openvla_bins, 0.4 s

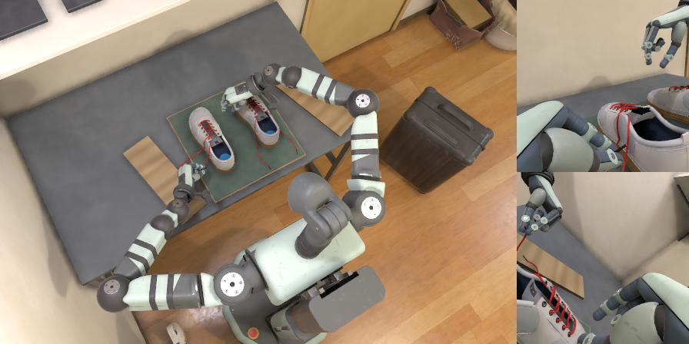R -97 -208 1477, -35 43 83, -90 9 -42, 9, tips 12 24 105, 13 55 105, 6 37 62, -8 33 55. L -184 -9 1460, 51 -19 84, 47 88 -9, 0, tips 12 -34 105, 14 -44 106, 5 -38 54, -8 -36 48. Base. Camera 2260, 6 -35 -94

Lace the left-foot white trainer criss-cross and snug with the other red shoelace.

128 128 128 128 128 128 29 128 128 128 128 128 128 128 128 128 128 128 128 151 142 146 111 100 173 0 128 128 128 128 128 128 128 128 128 128 128 128 128 128 128
